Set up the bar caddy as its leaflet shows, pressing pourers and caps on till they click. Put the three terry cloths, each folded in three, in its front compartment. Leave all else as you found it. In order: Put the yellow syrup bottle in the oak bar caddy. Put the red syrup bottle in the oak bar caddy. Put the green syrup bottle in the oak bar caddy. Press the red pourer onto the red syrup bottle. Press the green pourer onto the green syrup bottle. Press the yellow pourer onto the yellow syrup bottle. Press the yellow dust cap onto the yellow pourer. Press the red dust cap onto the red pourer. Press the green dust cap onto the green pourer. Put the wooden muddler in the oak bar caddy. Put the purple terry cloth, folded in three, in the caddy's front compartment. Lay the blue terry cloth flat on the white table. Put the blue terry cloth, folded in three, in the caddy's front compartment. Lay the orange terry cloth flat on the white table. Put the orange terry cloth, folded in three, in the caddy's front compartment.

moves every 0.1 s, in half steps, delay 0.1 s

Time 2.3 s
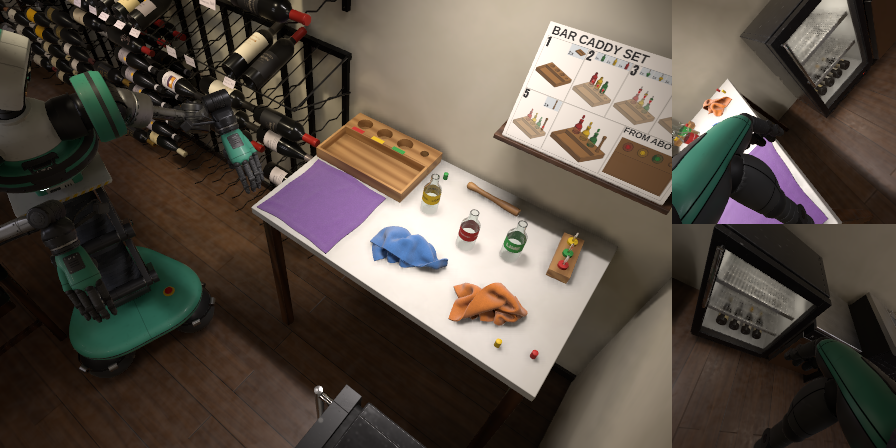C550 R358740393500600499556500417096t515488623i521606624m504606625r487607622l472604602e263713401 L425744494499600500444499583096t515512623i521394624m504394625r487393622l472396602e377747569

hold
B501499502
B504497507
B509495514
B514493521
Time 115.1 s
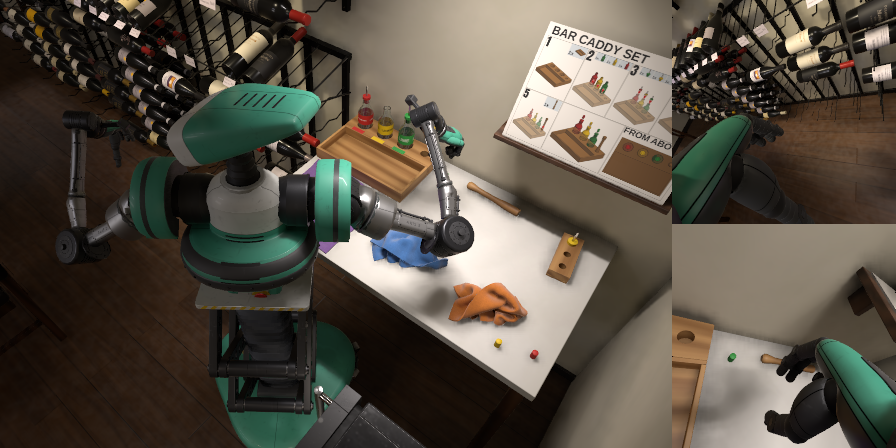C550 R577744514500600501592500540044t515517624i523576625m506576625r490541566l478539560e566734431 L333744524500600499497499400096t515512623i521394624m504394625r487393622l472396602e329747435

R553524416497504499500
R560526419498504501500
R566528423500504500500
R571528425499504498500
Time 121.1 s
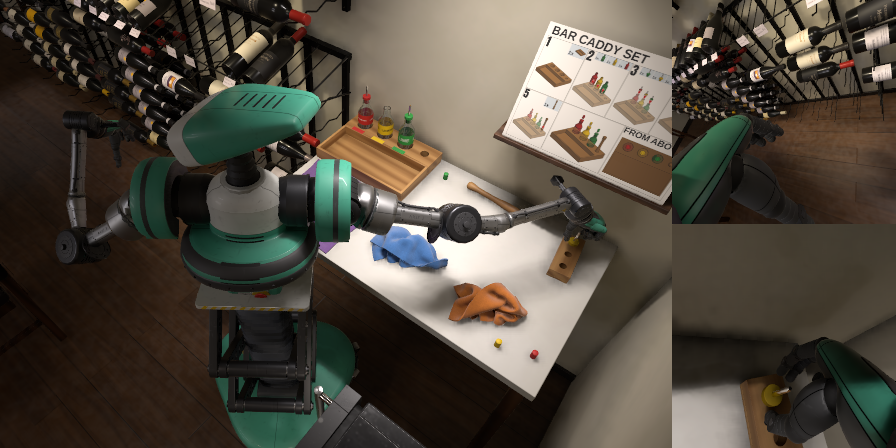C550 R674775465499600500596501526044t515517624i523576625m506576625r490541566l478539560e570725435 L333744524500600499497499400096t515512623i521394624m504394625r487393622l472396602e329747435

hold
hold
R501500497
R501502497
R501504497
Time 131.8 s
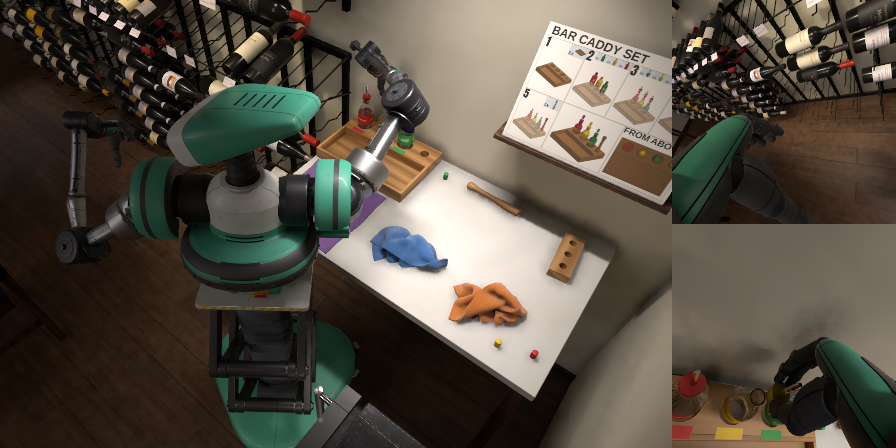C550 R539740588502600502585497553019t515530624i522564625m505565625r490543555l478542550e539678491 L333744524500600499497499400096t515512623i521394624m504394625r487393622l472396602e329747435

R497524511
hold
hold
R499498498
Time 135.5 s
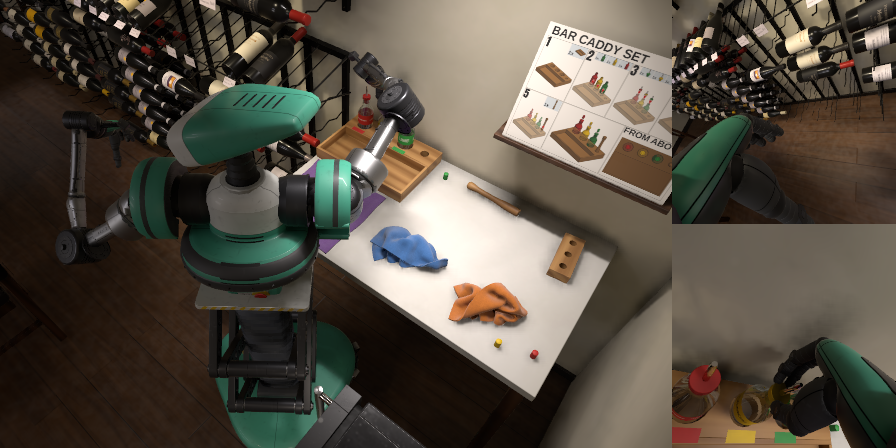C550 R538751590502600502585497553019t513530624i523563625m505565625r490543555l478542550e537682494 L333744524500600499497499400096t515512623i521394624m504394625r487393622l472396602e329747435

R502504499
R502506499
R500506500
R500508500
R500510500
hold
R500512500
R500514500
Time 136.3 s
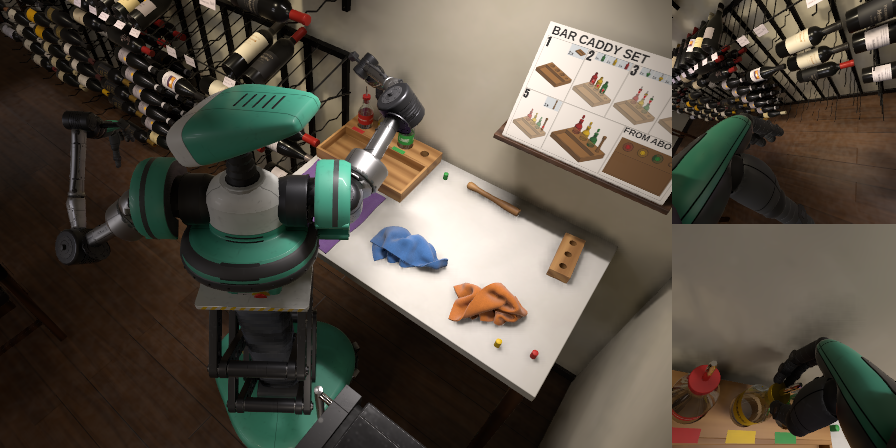C550 R538751590502600502585497553019t514530624i523563625m507565625r490543555l478542550e537683494 L333744524500600500497500400096t515512623i521394624m504394625r487393622l472396602e329747435

hold
R500514500
R500516500
hold
R500518500t507536484m499481491
R500520500
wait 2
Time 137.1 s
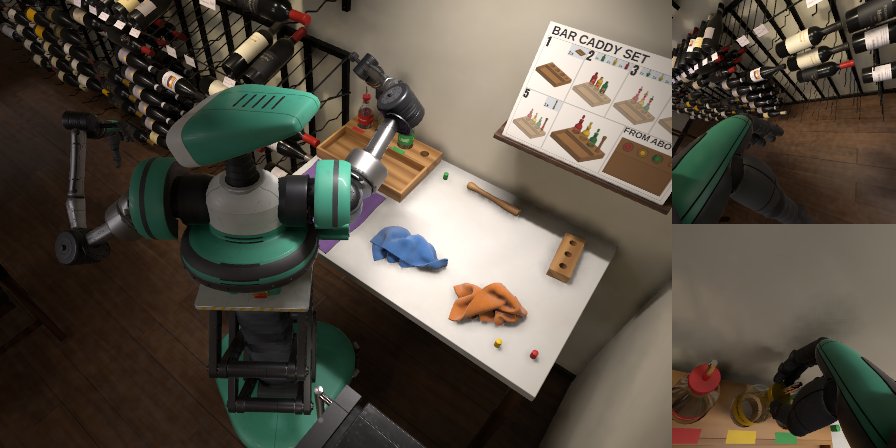C550 R538751590502600502585497553019t514530624i523563625m508565625r490543555l478542550e537683494 L333744524501600500497500400096t515512623i521394624m504394625r487393622l472396602e329747435

R500514500
R500508500
R501504502
R501500502
R500498500
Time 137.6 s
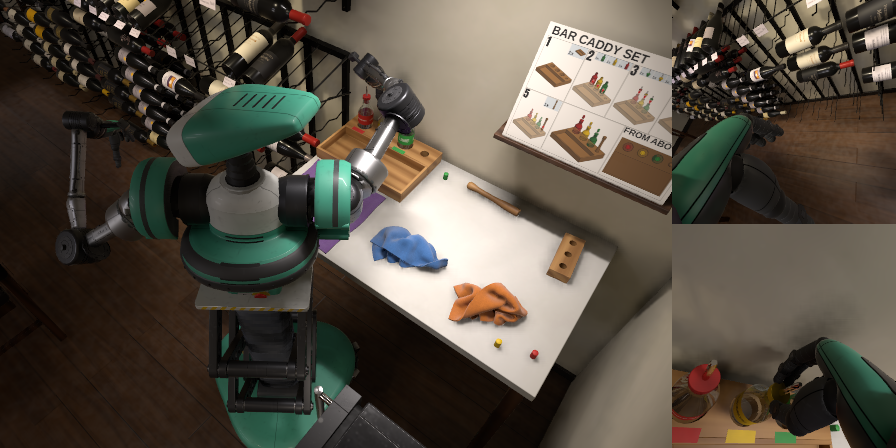C550 R538751590502600502585497553020t514530624i523563625m508565625r490543555l478542550e537683494 L333744524501600499497499400096t515512623i521394624m504394625r487393622l472396602e329747435

R500496500
R500496500
hold
hold
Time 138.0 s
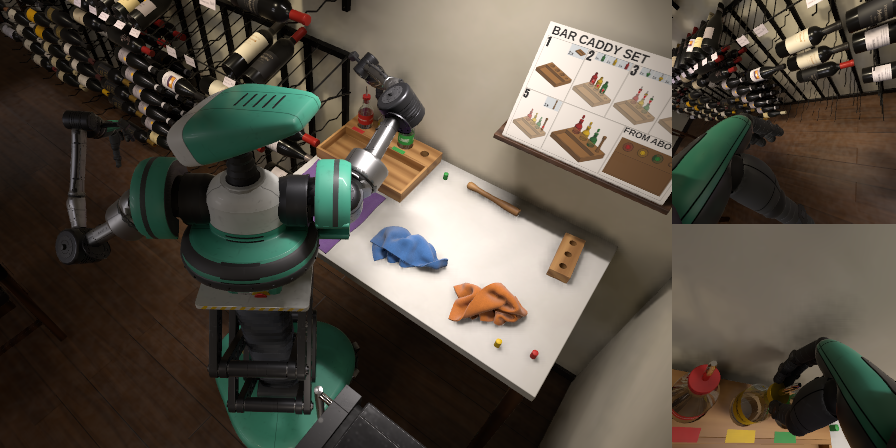C550 R538751590502600501585498553020t515530624i523563625m508565625r490543555l478542550e537682494 L333744524500600499497499400096t515512623i521394624m504394625r487393622l472396602e329747435

hold
hold
R500500500t503519494i498489497m499490497
R500502500t499500500i500499500m500499500
Rt500499500i500501500m500501500
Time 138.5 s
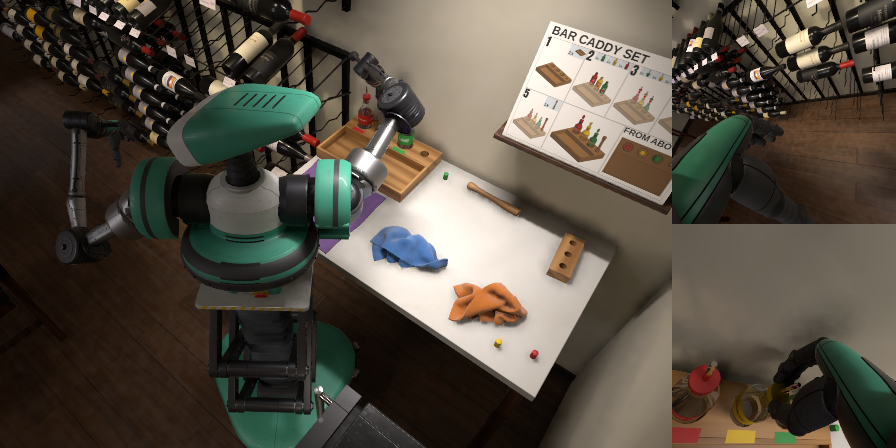C550 R538751590502600502585497553021t515529624i523564625m508565625r490543555l478542550e537682494 L333744524500600499497499400096t515512623i521394624m504394625r487393622l472396602e329747435

Rt500499500i500501500m500502500
Rt500499500i500502500m500502500
Rt500498500i500503500m500502500
Rt500494500i500507500m500506500r500499504l501498503
R499496498t500495500l500499503
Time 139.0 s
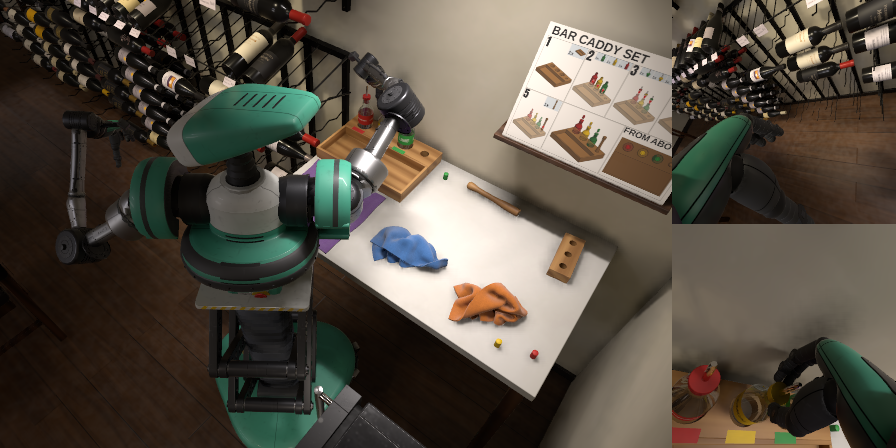C550 R538751590502600502585497553026t515526624i524567626m508568626r490543555l478542550e537682494 L333744524500600499497499400096t515512623i521394624m504394625r487393622l472396602e329747435

R499478498t500497500i500503500m499503500r500498507l501498506
R499458498m499499500r500499503l500499503
R498444496i500499500r500500502
R499442494r500500502l500500502
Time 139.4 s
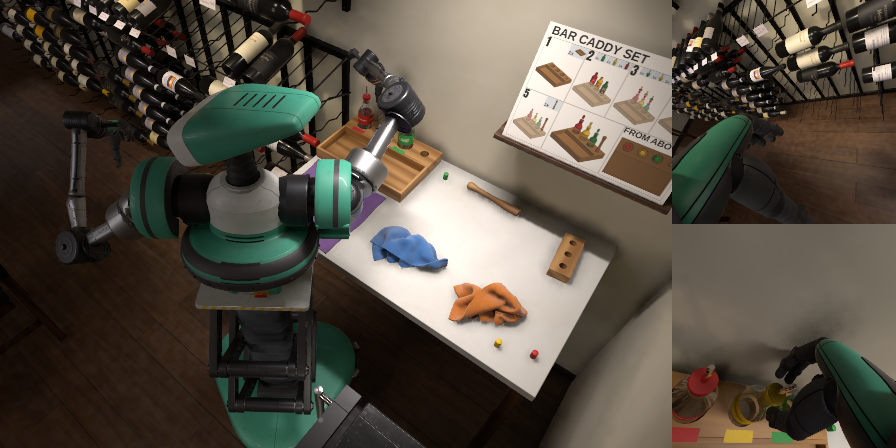C550 R538747590502600502585497553036t515522624i524572626m507573626r490541562l478540556e537681493 L333744524500600499497499400096t515512623i521394624m504394625r487393622l472396602e329747435

R498450492
R498462492r500500502
R498478496r500500502l501500502
hold
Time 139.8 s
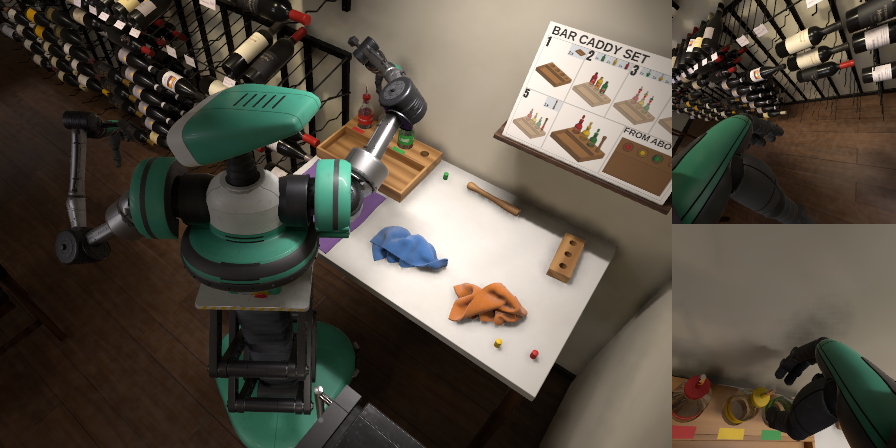C550 R538736588502600502585497553035t515522624i524571626m507571626r490541564l478540558e537676491 L333744524500600499497499400096t515512623i521394624m504394625r487393622l472396602e329747435

hold
Rr500499501
R500498496t500502500i500498500m500498500
R497498477t500504499m500498499
R496496457499500503500t501511498i499494499m500494498r500500498l500500498
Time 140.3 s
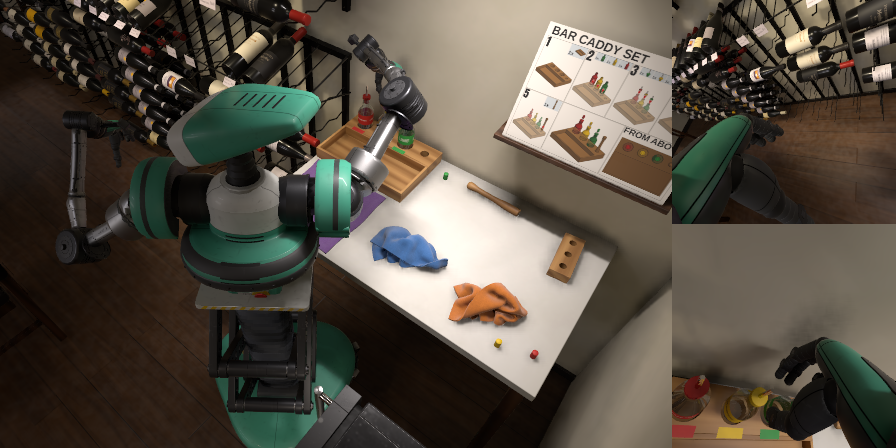C550 R537735588502600502585497553034t515522624i524571626m507571626r490540566l479540559e537676491 L333744524500600499497499400096t515512623i521394624m504394625r487393622l472396602e329747435

R496494444499502503500t500501500i500499500m500499500r501500500l500499500e541490461
R497494438498504501500t500506499i500496499m500496499r500500499l500500499
R500496435496502502500t499495501i501502500m500502501r500500501l500500501
R507496435496502502500
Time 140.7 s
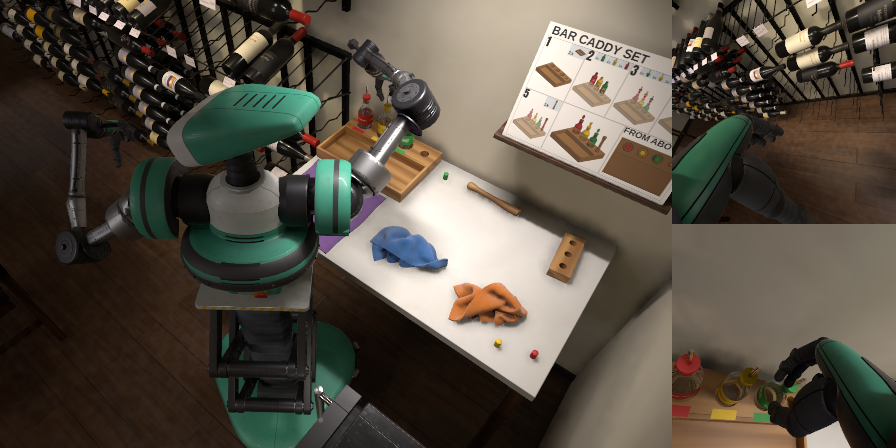C550 R537734577501600502585498552024t515528623i523567625m507567625r490540565l478539559e545674483 L333744524501600499497499400096t515512623i521394624m504394625r487393622l472396602e329747435

R516498435497504504500
R526500437496506502500
R532504436498508501500
R536504434498508501500
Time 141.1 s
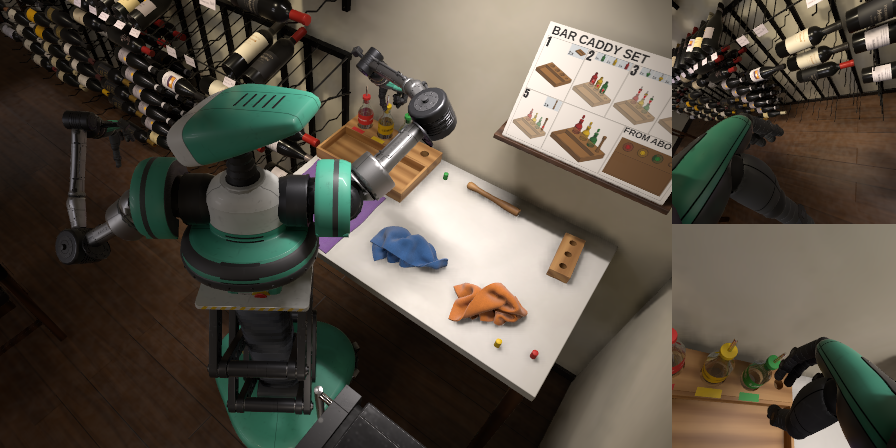C550 R541734562500600500587500549030t514524624i524569625m507569625r490540566l478539559e556674470 L333744524501600499497499400096t515512623i521394624m504394625r487393622l472396602e329747435

R541506431498508501500
R542508429498508501500
R543510426497510499500
R545510422497510499500
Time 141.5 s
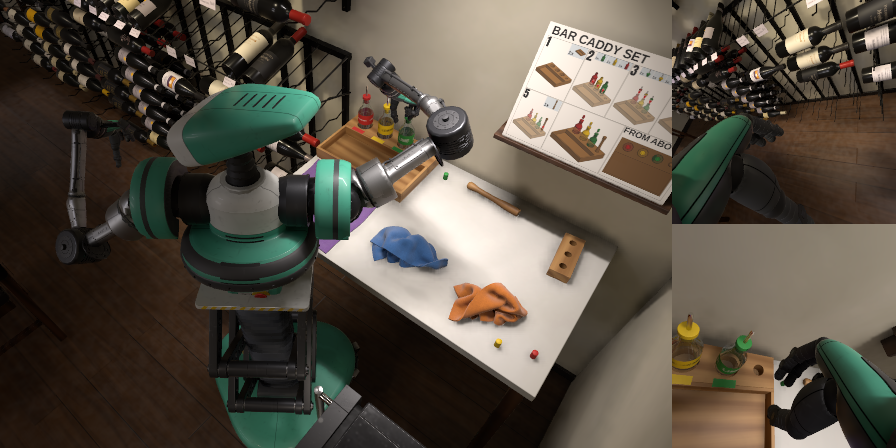C550 R548735550499600501590500544030t514524624i524569625m507569625r490540566l478539559e563678460 L333744524501600499497499400096t515512623i521394624m504394625r487393622l472396602e329747435

R549512421497510499500
R551514420498510501500
R550516418498510501500
R551518415497510499500e511640434
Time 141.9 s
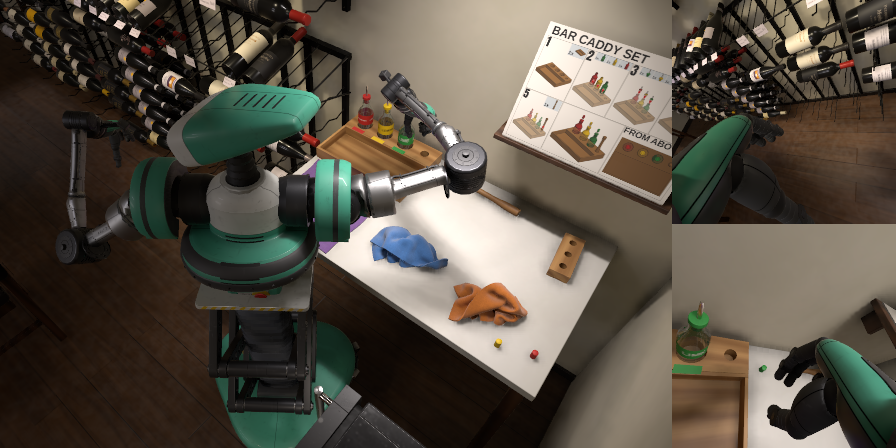C550 R559737533500600501593500538030t514524624i524569625m507569625r490540566l478539559e571693445 L333744524501600499497499400096t515512623i521394624m504394625r487393622l472396602e329747435

R554518413497510499500e492640437
R557518414497510499500e478624437
R557516414497510499500e470602439
R558516411497512499500e466580439
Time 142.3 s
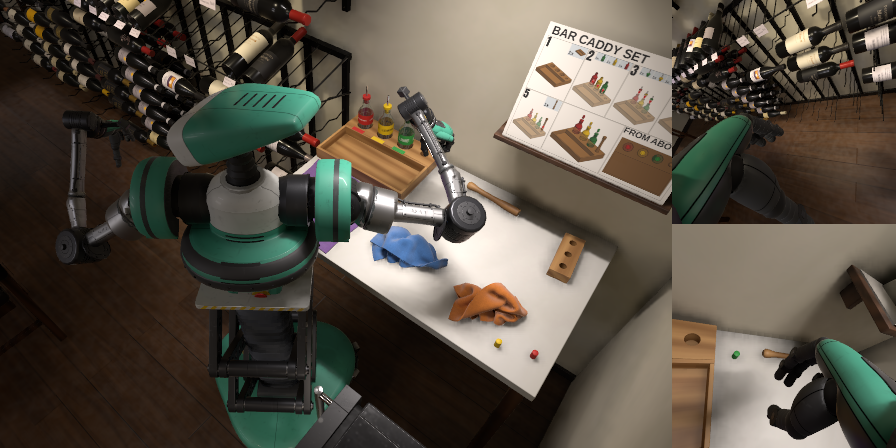C550 R570740516499600501595500531030t514524624i524569625m507569625r490540566l478539559e570723431 L333743524501600499497499400096t515512623i521394624m504394625r487393622l472396602e329747435

R561514410497512499500e466554430
R564514410497512499500e466536425
R564514410497512499500e467520423
R566514410499512498500e463518429
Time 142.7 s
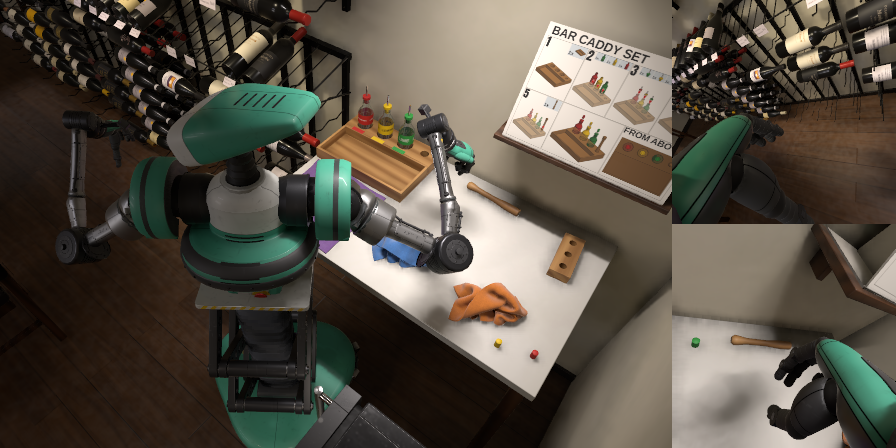C550 R582743497499600501597501523030t514524624i524569625m507569625r490540566l478539559e563736417 L333744524501600499497499400096t515512623i521394624m504394625r487393622l472396602e329747435

R567514411499512498500e461522437
R565516412499512498500
R564516415499512498500
R562516416499512498500
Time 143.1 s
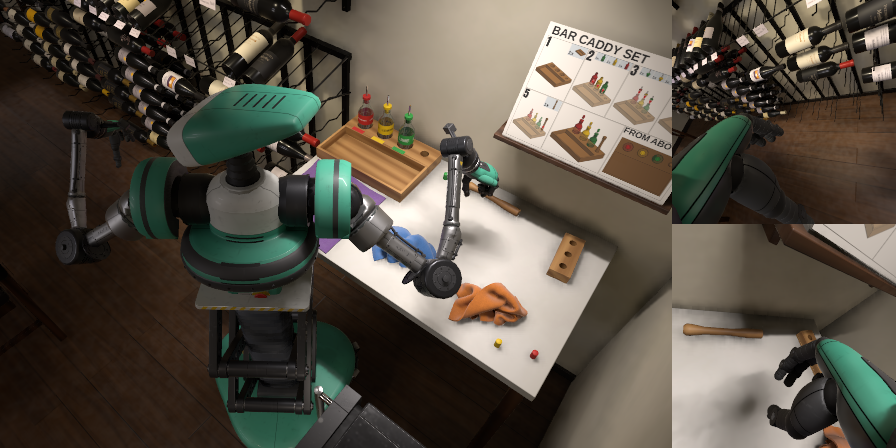C550 R598746477499600501599501514030t514524624i524569625m507569625r490540566l478539559e552742401 L333744524501600499497499400096t515512623i521394624m504394625r487393622l472396602e329747435

R560518417499512498500
R558518420499512498500e471506470
R554518422500512500500e475502473
R551518424500512500500
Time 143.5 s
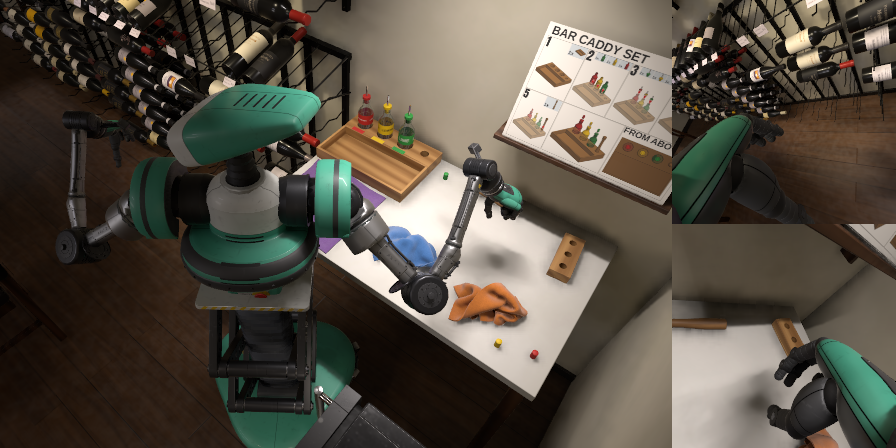C550 R609749462500600500600500506030t514524624i524569625m507569625r490540566l478539559e547744396 L333744524500600499497499400096t515512623i521394624m504394625r487393622l472396602e329747435

R543520422499514498500
R532520418499518498500
R518522414500518500500
R508522408500518500500e457508470
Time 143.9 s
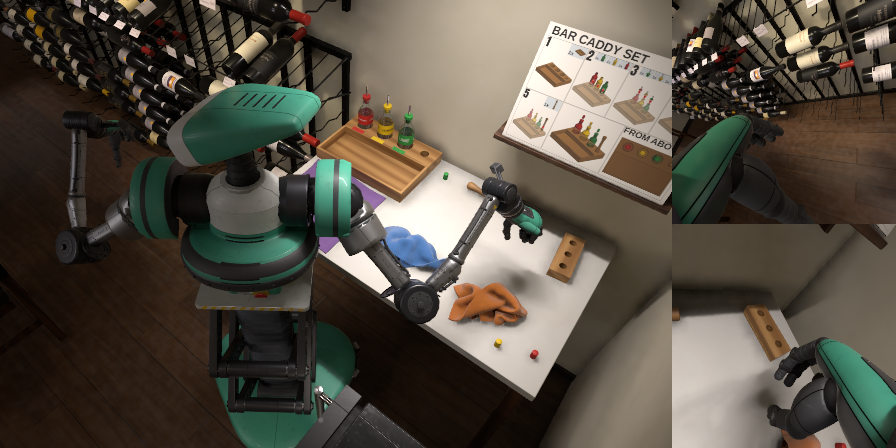C550 R619753445500600500600500496030t514524624i524569625m507569625r490540566l478539559e542746392 L333744524500600499497499400096t515512623i521394624m504394625r487393622l472396602e329747435

R498522404500518500500
R489522404497518499500
R482524408497516499500
R477524413500516500500
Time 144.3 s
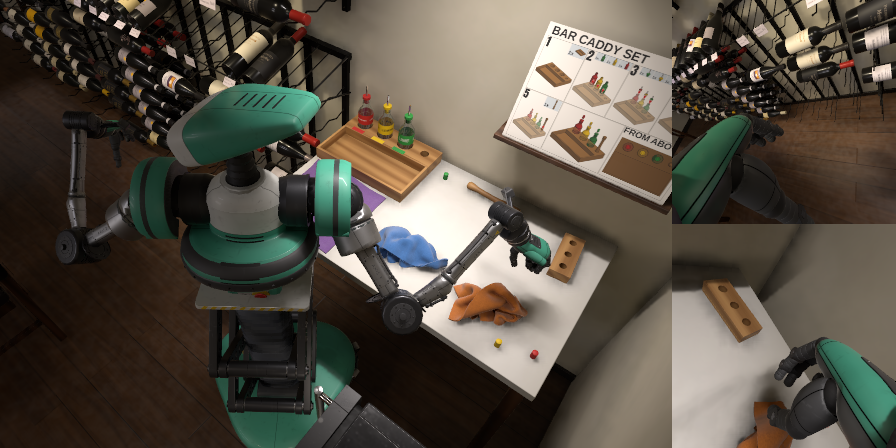C550 R619758425500600500598500483030t514524624i524569625m507569625r490540566l478539559e532748386 L333744524500600499497499400096t515512623i521394624m504394625r487393622l472396602e329747435

R475526421500516500500
R474526428500516500500e450520495
R472526438500516500500
R471526443498516501500
